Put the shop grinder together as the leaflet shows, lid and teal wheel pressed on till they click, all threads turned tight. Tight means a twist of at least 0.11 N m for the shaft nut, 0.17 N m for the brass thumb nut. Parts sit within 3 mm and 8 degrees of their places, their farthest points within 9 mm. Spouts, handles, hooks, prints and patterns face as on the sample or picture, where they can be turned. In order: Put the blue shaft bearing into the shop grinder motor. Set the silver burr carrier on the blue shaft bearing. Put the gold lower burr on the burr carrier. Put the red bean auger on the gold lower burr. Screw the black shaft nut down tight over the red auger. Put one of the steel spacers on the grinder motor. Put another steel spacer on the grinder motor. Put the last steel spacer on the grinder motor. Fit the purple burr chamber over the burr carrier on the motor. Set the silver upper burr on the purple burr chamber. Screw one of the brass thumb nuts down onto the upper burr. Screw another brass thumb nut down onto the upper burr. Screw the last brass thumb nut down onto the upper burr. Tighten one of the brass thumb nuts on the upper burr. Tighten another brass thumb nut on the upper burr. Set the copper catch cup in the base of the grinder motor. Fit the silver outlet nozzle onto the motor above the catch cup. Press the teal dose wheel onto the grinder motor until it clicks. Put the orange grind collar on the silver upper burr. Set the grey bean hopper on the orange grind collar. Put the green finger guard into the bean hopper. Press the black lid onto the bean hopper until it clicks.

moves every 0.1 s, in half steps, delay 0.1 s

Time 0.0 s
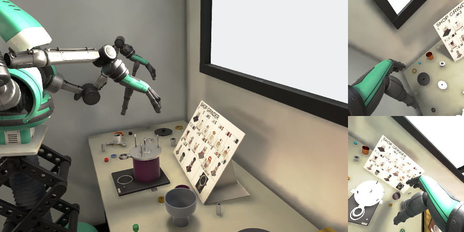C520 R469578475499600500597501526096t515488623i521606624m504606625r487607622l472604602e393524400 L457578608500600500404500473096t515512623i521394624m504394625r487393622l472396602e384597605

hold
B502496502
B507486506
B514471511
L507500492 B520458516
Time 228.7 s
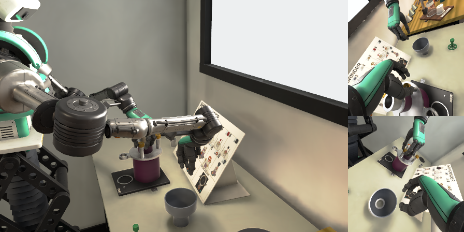C520 R508615439499600499463500593030t514524624i524569625m506569626r490540566l478539559e454549373 L468614484499600500409499542029t519477625i524433625m506433625r490460566l479461560e383588546

L493500539t491494499m500499500
L469500534t491491499e464496535
L461500506t497495499
L472500481t501500500
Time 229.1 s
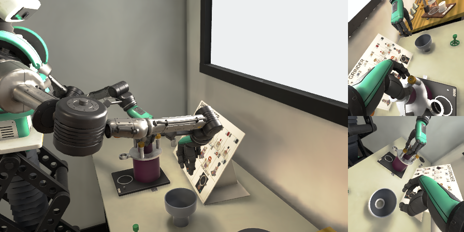C520 R508615439499600499463501593030t514524624i524569625m506569626r490540566l478539559e454549373 L467614491500600500409500542027t514474624i524431625m506432625r490460566l479461560e379587551

L477500465i499507499
L482500463i499509499
L505500460i499509498
L532500469i500504499m501507498
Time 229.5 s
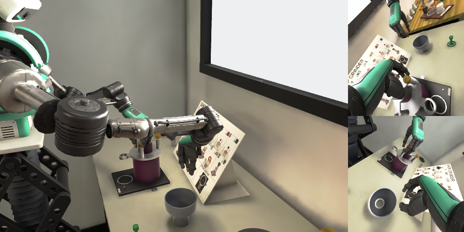C520 R509615439499600499463501593030t514524624i524569625m506569626r490540566l478539559e454549373 L463614487500600500409500541030t514474624i524431626m506426627r490460566l479461560e378588550

L538498496i500499500
L526500519m500501500
L519500533
L516500537
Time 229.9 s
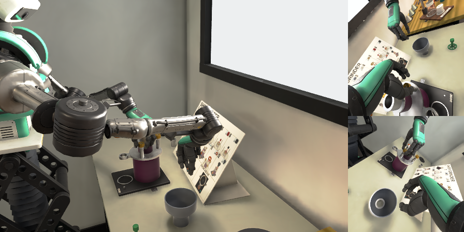C520 R508615439499600499463500593030t514524624i524569625m506569626r490540566l478539559e454549373 L468614484499600500409499542029t519477625i523433625m507433625r490460566l479461560e383588547

L493500539t492494499
L470500535t489491498
L462502507t496495499
L470500482t500499500
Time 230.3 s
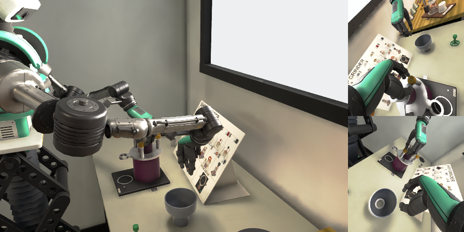C520 R508615439499600499463501593030t514524624i524569625m506569626r490540566l478539559e454549373 L467614491500600500409500542027t514474624i523432625m506432625r490460566l479461560e379587551

L476500466t502501500
L482500463t502501501i500509499
L505500457i500510499
L530500465
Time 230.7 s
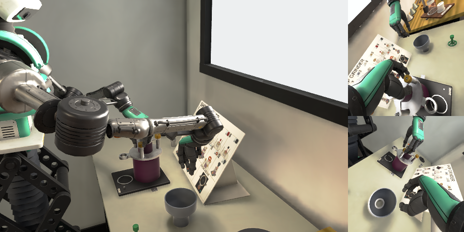C520 R509615439499600499463501593030t514524624i524569625m506569626r490540566l478539559e454549373 L463614488500600501409500541030t514474624i524429626m505427627r490460566l479461560e378588550

L536498492i500499500m501504499
L524500518m500501500
L520500535
L516500540t496497499
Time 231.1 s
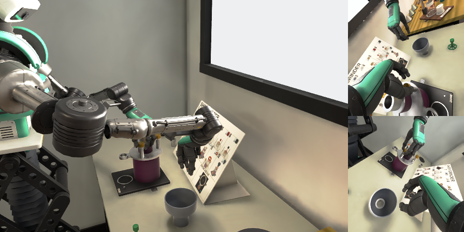C520 R508615439499600499463500593030t514524624i524569625m506569626r490540566l478539559e454549373 L468614484500600500409499542029t519477625i524433625m507433625r490460566l479461560e383588546

L493500542t490496499
L469500539t488495499
L461502509t492494498
L472500481t499499500
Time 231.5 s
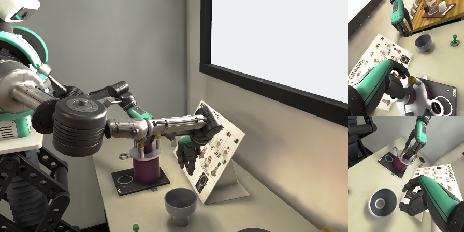C520 R508615439499600499463500593030t514524624i524569625m506569626r490540566l478539559e454549373 L466614491500600500409500542028t515475625i524431625m506433625r490460566l479461560e379587551

L477502465i500507499
L482500466500496500500t502502501i500510499
L497500479499470502500i499510498
L517500499499438502500m501506498
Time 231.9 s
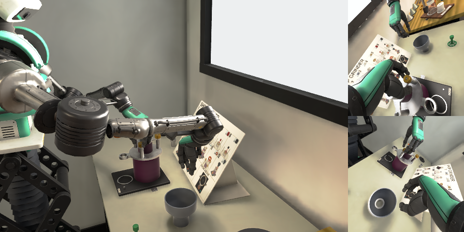C520 R509615439499600499463501593030t514524624i524569625m506569626r490540566l478539559e454549373 L463614488501600500408500540030t514474625i524430626m505427627r490460566l479461560e378589549

L519500506500420500500i499500500m501507498
L510498503500416500500i500498501m501505498
L503498500502416501500i500498501m500501500e517518431
L501500498502420501500m500499500
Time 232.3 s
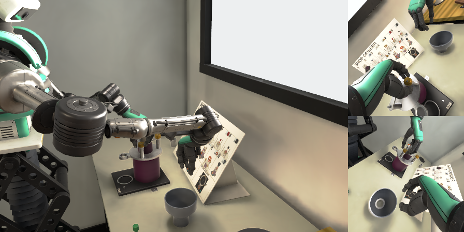C520 R508615439499600499463501593030t514524624i524569625m506569626r490540566l478539559e454549373 L466614488500600500400500493026t515475625i523434625m507433625r490460566l479461560e379593538

L501502498501446498500i500499500
L498506499
hold
hold
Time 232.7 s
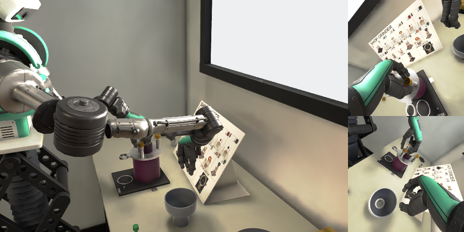C520 R508615439499600499463500593030t514524624i524569625m506569626r490540566l478539559e454549373 L466615488500600500410500456027t515475625i523432626m507432625r490460566l479461560e382595529

L500500500
hold
hold
L500504500
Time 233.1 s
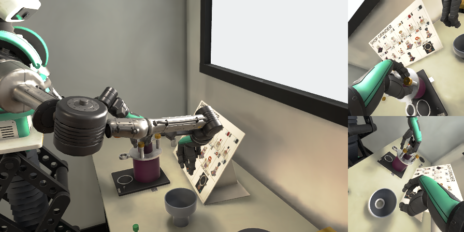C520 R508615439499600499463501593030t514524624i524569625m506569626r490540566l478539559e454549373 L466615488500600500410500456027t515475625i523432626m507432625r490460566l479461560e382595529

L500506500
L500506500
hold
Lr500500501
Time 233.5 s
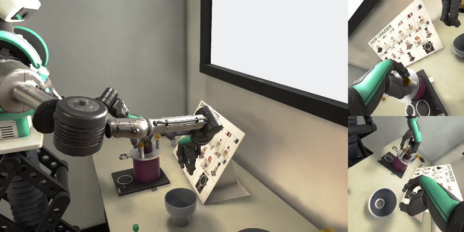C520 R508615439499600499463501593030t514524624i524569625m506569626r490540566l478539559e454549373 L466616488501600500410501456027t515475625i523432626m507432625r490460566l479461560e381595529

Lm499500501
Lt500495500i500503500m499499501
Lt500493500i500505500
L499500502499502502500i500505500
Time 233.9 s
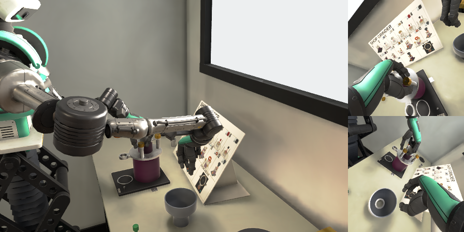C520 R508615439499600499463501593030t514524624i524569625m506569626r490540566l478539559e454549373 L466616487501600500410501456027t515474625i523433626m506432626r490460566l479461560e381595529

Lt500499500i500506500
L500502500500504500500t500497499i500501499m500502499
L500502500t501487496i499505498m500506498r500500498l500500499
L500500500500506500500t502477492i499509496m500511496r500500497l500500497
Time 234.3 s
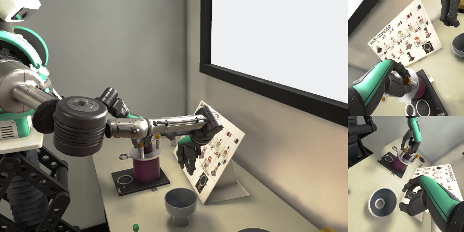C520 R508615439499600499463501593030t514524624i524569625m506569626r490540566l478539559e454549373 L466616487500600500410500457022t515471625i524437626m506431626r490460566l479461560e381595529

L499500502499518502500t503471488i498513495m500513495l501500497
L500500503500532500500t503472489i498513496r500500497
L500500503500538500500r500500497l501499497
L502500504500540500500m499510496
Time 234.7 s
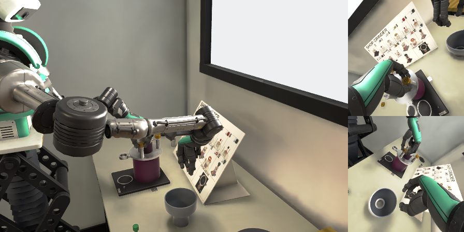C520 R508615439499600499463500593030t514524624i524569625m506569626r490540566l478539559e454549373 L466616487500600500405500469016t516467624i524438625m506435624r490460563l479461557e380595532

L502498504500542500500t501474490i498513496r500500497e496486541
L502498504500542500500t500474490m500509497r500500497l500500498
L503498503500542500500
L503496503498542499500t499474489r499499497l500500498
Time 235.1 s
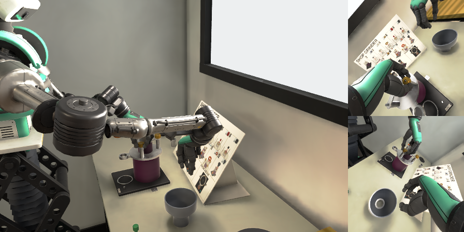C520 R508615439499600499463501593030t514524624i524569625m506569626r490540566l478539559e454549373 L466616487500600501400500497015t518467624i524438625m505436624r491460560l479460554e379593540

L503496503498542499500
L503496503500542500500
L502496501500542500500t496474489m500508497r500499499l500499499
L502496501498542499500
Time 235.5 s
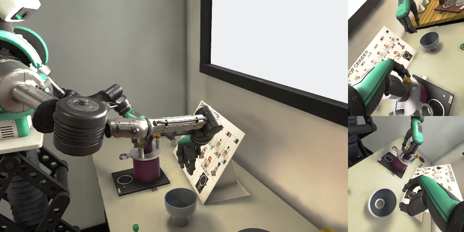C520 R508615439499600499463501593030t514524624i524569625m506569626r490540566l478539559e454549373 L466616488500600501403500526014t520467624i524438625m506436624r490459557l479460552e379590546

L502496501498542499500t493475490i498513495r500499499l500499499
L503496503500540500500
L505494504500526500500
Lt492477490i498509497m501510496r500499499
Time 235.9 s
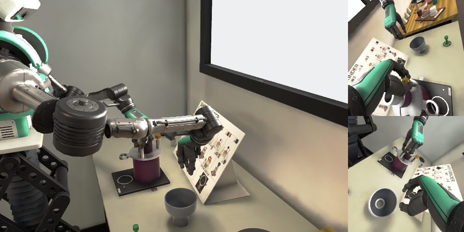C520 R508615439499600499463500593030t514524624i524569625m506569626r490540566l478539559e454549373 L465616487500600500414500552012t520465624i523441624m505435625r490458556l478459551e380587551

hold
Lt490477490
L500500500500500500500
hold
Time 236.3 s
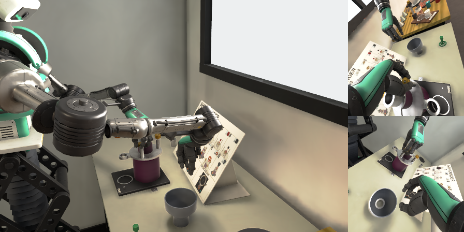C520 R508615439499600499463500593030t514524624i524569625m506569626r490540566l478539559e454549373 L465616487500600500417500555012t520465624i523441625m506435625r490457556l478459551e381586551

hold
Lt493478490i500503498m499512495
Li500501499
Lt494480491
L509496508t497490496m500506498
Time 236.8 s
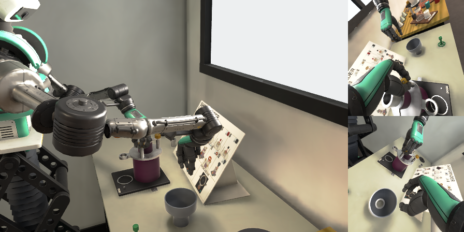C520 R508615439499600499463501593030t514524624i524569625m506569626r490540566l478539559e454549373 L464616486499600500417499556008t516463623i522446622m507434625r490457556l478459551e380586551

L512494510501498498500t500501500m501500500
L514494512t500501500i500499500m500499500
L512494510501500498500t499501500i500498500m500498500
L508494509t498501500i500498501m500498500
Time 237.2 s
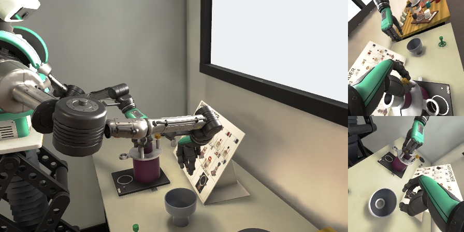C520 R508615439499600499463500593030t514524624i524569625m506569626r490540566l478539559e454549373 L465616486499600500417499555013t518467624i523445623m507433625r490457556l478459551e381586551

Lt497501499i499497500m500497500
L506496508t497506499i500491501m500496500r500502503l500501503
Lt497508500i500490501m499498500r500502506
L502486504t497507500i500490501m499501500r500501505l501502504
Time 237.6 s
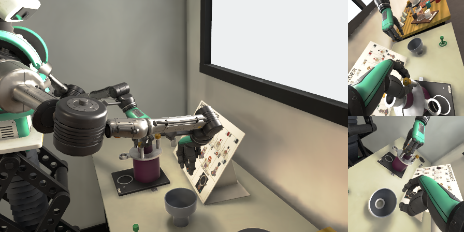C520 R508615439499600499463501593030t514524624i524569625m506569626r490540566l478539559e454549373 L466615487500600500417500556024t516472624i523437624m507429625r490459557l478459553e381586551

L499468504i500493501r500500503l501501504
L495452515500494500500t500503500m500499500r500500502l500500503
L494444529500486500500r500500502l500500503
L490450549500476500500i501499500r500500502
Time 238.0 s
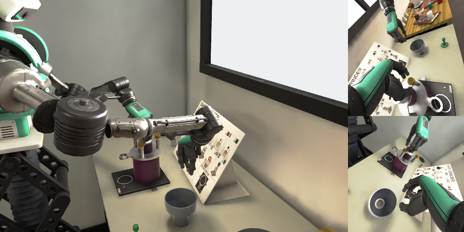C520 R508615439499600499463501593030t514524624i524569625m506569626r490540566l478539559e454549373 L465608490500600500415500553034t514478624i523428625m506429625r490459562l478460557e382585552

L484464568500468500500r500500502l501501502
L480484578500462500500r500500502
L479496582500462500500r500500502
L481514584500460500500
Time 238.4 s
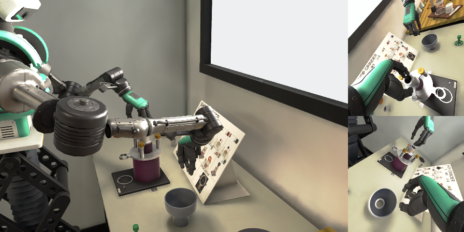C520 R508615439499600499463500593030t514524624i524569625m506569626r490540566l478539559e454549373 L462602503500600500405500532036t515478624i524428625m507428625r490459565l479461559e376583558

L482530585500460500500r500501501
L482548582502460501500
L481562584502460501500
L481570584500460500500
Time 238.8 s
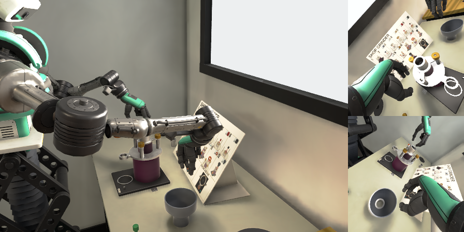C520 R508615439499600499463500593030t514524624i524569625m506569626r490540566l478539559e454549373 L458609520500600500400500505036t515478624i524427625m507428625r490460566l479461559e364583563

L481570584500460500500
L481570584502460501500
L481570581502460501500
L481570584500460500500
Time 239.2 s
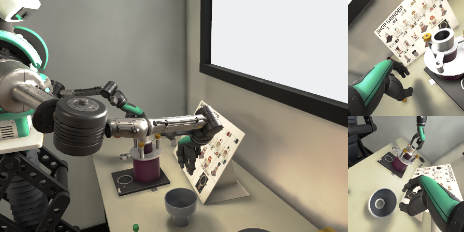C520 R508615439499600499463501593030t514524624i524569625m506569626r490540566l478539559e454549373 L454623538500600500403500476036t515478624i524427625m507428625r490460566l479461559e353583564

L481570584501460498500
L479570582503462500500
L482568579502462501500
L485560569500466500500e492508491
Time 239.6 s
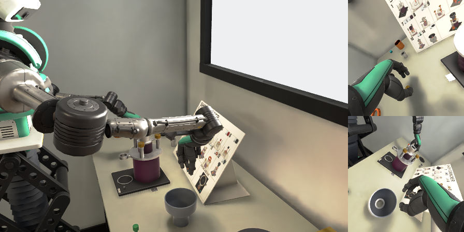C520 R508615439499600499463501593030t514524624i524569625m506569626r490540566l478539559e454549373 L450638555500600500413500451036t515478624i524427625m507428625r490460566l479461559e346584562

L489554556500472500500
L489542541500480500500
L493530526501488498500
L497518513503494500500
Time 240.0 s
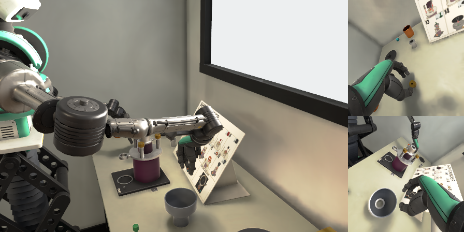C520 R508615439499600499463501593030t514524624i524569625m506569626r490540566l478539559e454549373 L448648565500600499423500436036t515478624i524427625m507428625r490460566l479461559e345586560

L499508504
L500502500500498500500
hold
L500500500
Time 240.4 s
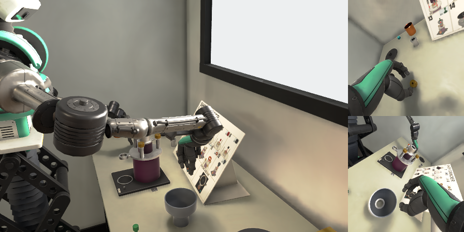C520 R508615439499600499463501593030t514524624i524569625m506569626r490540566l478539559e454549373 L448650567500600500425500434036t515478624i524427625m507428625r490460566l479461559e345587559

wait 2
L500510500
L500522500
L500534500
L500536500
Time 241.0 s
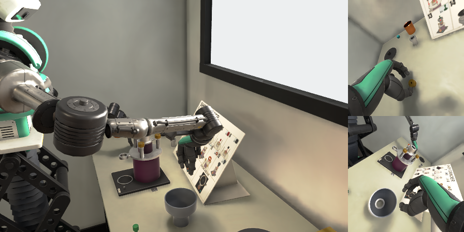C520 R508615439499600499463501593030t514524624i524569625m506569626r490540566l478539559e454549373 L448653567500600500425500434036t515478624i524427625m507428625r490460566l479461559e345587559

L501532498
L498522499
L500512500
hold
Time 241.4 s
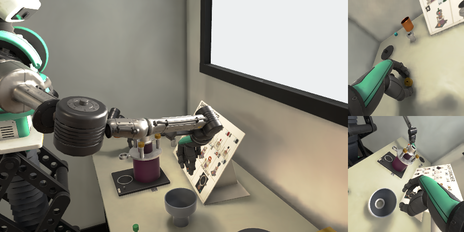C520 R508615439499600499463501593030t514524624i524569625m506569626r490540566l478539559e454549373 L448659567500600500425500434036t515478624i524427625m507428625r490460566l479461559e346589556

hold
Lt500498500i500502500m500502500
Lt500496500i500504500m500504500
Lm500504500
Lt500497500i500504500m500504500
Lt500497500i500504500m500504500
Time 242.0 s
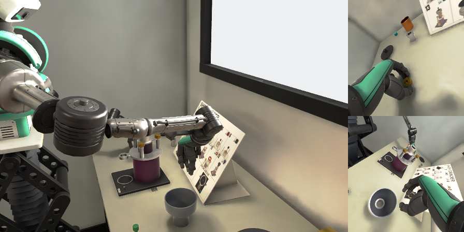C520 R508615439499600499463501593030t514524624i524569625m506569626r490540566l478539559e454549373 L448659567500600500425500434029t515475624i524431625m507431625r490460566l479461559e346589556

Lt500497500i500504500m500504500
Lt500497500i500504500m500504500
Lt500497500i500504500m500504500
Lt500496500i500504500m500505500
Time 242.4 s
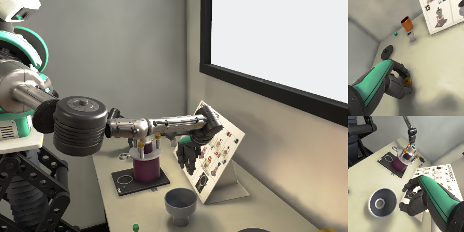C520 R508615439499600499463501593030t514524624i524569625m506569626r490540566l478539559e454549373 L448659567500600500425500434022t515473624i524435625m506436625r490460566l479461559e346589556

Lt500501500i500504500m500499500
hold
Lt500495499i499501500m500502499
Lt501489498i499502499m500506499r500500498l500499498
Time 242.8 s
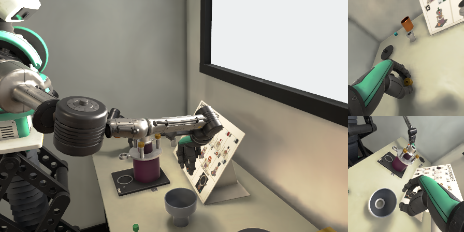C520 R508615439499600499463501593030t514524624i524569625m506569626r490540566l478539559e454549373 L448659567500600500425500434021t515474624i524439626m507436625r490460566l479461559e346589556

Lt501491498i499501499m500505499r500500497l501500497
Lt501494499m500503499
Lt500493498i500503499r500500497l500500498
Lm499504498r500500497l500500498
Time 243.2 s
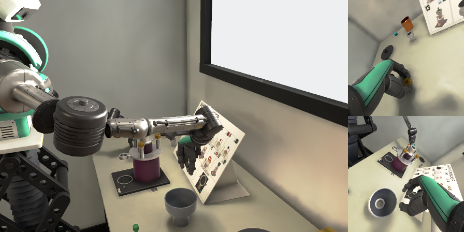C520 R508615439499600499463501593030t514524624i524569625m506569626r490540566l478539559e454549373 L448659567500600500425500434019t516471624i524438625m507438625r490460563l479461557e346589556

Lt500492498l500500498
Lr500500497l501499498
L500496500t500492498i499504499l501499498
L500482497500504500500r500499497l500499498
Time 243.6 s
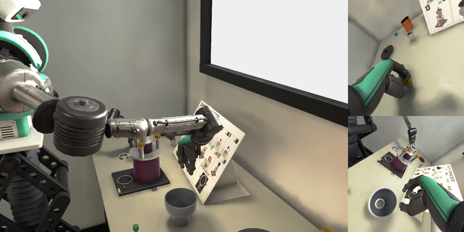C520 R508615439499600499463501593030t514524624i524569625m506569626r490540566l478539559e454549373 L448659567500600500425500434018t516471624i524438625m506438625r491460560l479461554e346589556

L501464493500510500500t500491498
L502454483500520500500m500505499l500499498
L504454474500528500500r499499499l500499499
L505458467500536500500m500505498r499499499
